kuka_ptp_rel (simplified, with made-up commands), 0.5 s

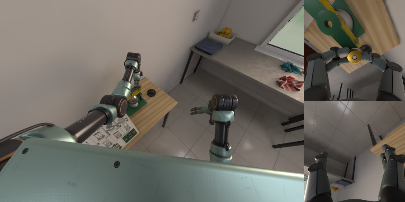R joints 0 7 127 1 -110 -89, 436 -284 263, 27 -11 -96, 1 99 -11, 126, tips 0 -75 146, 12 74 147, -12 74 147. L joints 46 -6 53 -5 -99 -168, 639 179 231, 0 0 -100, 99 15 0, 23, tips 0 23 129, 12 -18 130, -12 -17 130. Torso joints 895. Base. Camera 122 8 842, 53 6 -85, 12 -99 0

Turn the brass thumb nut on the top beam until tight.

R: PTP_REL {A1 -0.07, A2 -0.01, A3 0.12, A4 -0.02, A5 -0.03, A6 0.00}
L: PTP_REL {A1 0.05, A2 0.35, A3 0.09, A4 0.86, A5 -0.21, A6 28.07}
L: GRIP(34.9)
L: SET_thumb({thumb_x 0.0, thumb_y 6.3, thumb_z 0.4})
L: SET_index({index_x 0.0, index_y -9.5, index_z 0.4})
L: SET_middle({middle_x 0.0, middle_y -9.2, middle_z 0.3})
